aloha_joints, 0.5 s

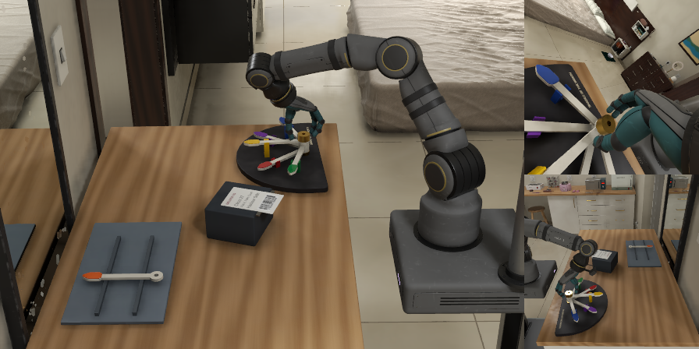R joints 57 34 43 81 -44 104 145, 374 -261 909, 0 0 -100, -92 -38 0, 44, tips 12 11 105, 20 67 105, 5 68 105. Torso joints 432. Base. Camera 398 1547 1852, 4 -86 -50, -100 -2 -3
[0.996, 0.595, 0.742, 1.420, -0.770, 1.815, 2.534, 0.54, 0.012, 0.011, 0.105, 0.020, 0.067, 0.105, 0.005, 0.068, 0.105, 0.432, 0.000, 0.000, 0.000]

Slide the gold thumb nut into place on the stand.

[1.001, 0.586, 0.744, 1.437, -0.774, 1.800, 2.525, 0.48, 0.012, 0.016, 0.104, 0.020, 0.065, 0.105, 0.005, 0.066, 0.105, 0.431, 0.000, 0.000, 0.000]
